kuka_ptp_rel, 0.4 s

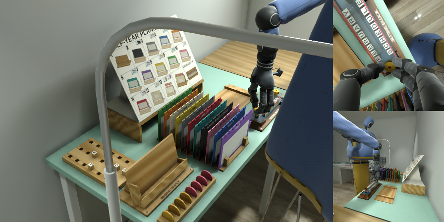R joints 91 46 -116 127 -69 -14 3, 544 -225 73, -1 0 -100, -97 25 1, 15, tips 0 -19 175, 15 18 177, -15 18 177. Torso joints 811. Base. Camera -278 716 856, 71 -44 -56, -53 -85 0

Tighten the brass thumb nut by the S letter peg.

PTP_REL {A1 0.16, A2 0.78, A3 1.11, A4 0.81, A5 -0.77, A6 0.37, A7 41.00}
GRIP(0.3)
SET_torso({t1 -9.6})
